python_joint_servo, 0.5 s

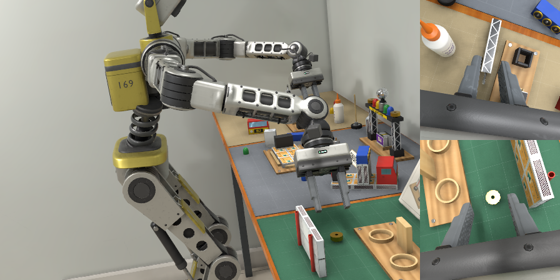R joints 79 86 -97 82 -129 75 100, 352 -692 68, -4 -63 -78, -100 5 0, 47. L joints 77 38 -84 76 -70 62 -55, 539 107 77, 5 -59 -81, -100 -9 0, 25. Torso joints 376. Base. Camera 73 -1685 542, 5 96 -29, 99 -9 -14
right.servo_j([1.375, 1.507, -1.690, 1.425, -2.247, 1.311, 1.746])
right.gripper.move(0.047)
left.servo_j([1.337, 0.664, -1.467, 1.329, -1.229, 1.085, -0.969])
left.gripper.move(0.025)
torso.move(0.376)
base.move(0.000, 0.000, 0.000)

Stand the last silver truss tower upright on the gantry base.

left.servo_j([1.297, 0.615, -1.479, 1.281, -1.246, 1.057, -0.998])
